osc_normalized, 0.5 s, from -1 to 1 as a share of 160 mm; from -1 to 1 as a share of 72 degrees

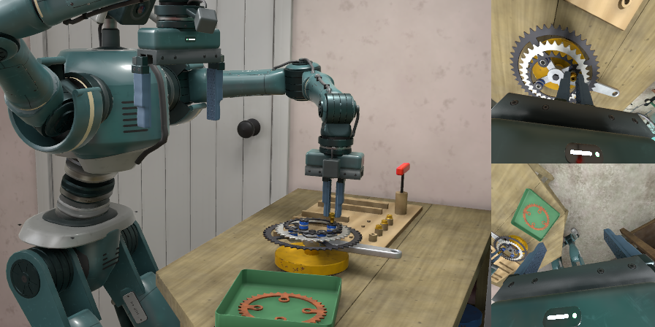R 436 -400 1206, 0 1 -100, -39 -92 0, 110. L 510 80 961, -1 0 -100, 99 14 -1, 12. Base. Camera 945 -1261 1339, -42 89 -20, 90 43 1

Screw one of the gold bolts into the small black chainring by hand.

[0.000, 0.000, 0.000, 0.000, 0.000, 0.000, -1.00, 0.000, -0.001, -0.057, 0.000, 0.000, 0.007, 0.85, 0.000, 0.000, 0.000]
